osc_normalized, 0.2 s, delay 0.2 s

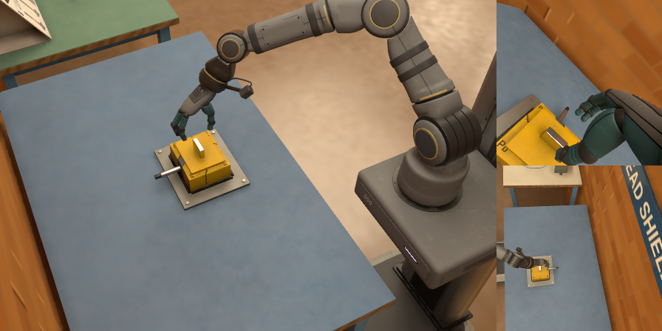R 458 -338 134, 2 5 -100, 100 1 2, 53, tips 13 7 105, 18 72 105, 3 72 105. Base. Camera 745 511 1082, -28 -57 -77, -90 44 0

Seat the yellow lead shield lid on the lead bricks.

[0.001, 0.004, 0.033, 0.000, 0.000, 0.000, -0.32, 0.000, 0.000, 0.000, 0.000, 0.000, 0.000, 0.000, 0.000, 0.000, 0.000, 0.000, 0.000]
